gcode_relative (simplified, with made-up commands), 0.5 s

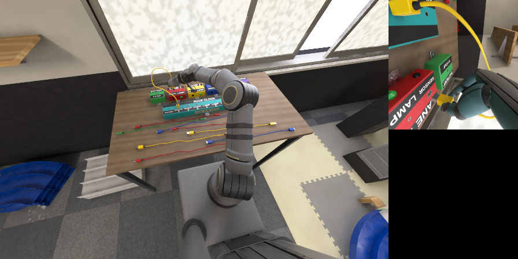R 670 131 96, 66 3 -75, -2 100 3, 3, tips 14 29 104, 13 52 105, 6 38 53. Base. Camera 8 144 626, 52 -11 -85, -21 -98 0

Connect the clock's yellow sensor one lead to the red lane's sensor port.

G91 G1 X1.5 Y5.3 Z-3.6 A-0.2 B-1.0 C0.1 S0.0
M100 (thumb) -1.0 -8.8 3.8
M100 (index) -1.3 8.9 3.8
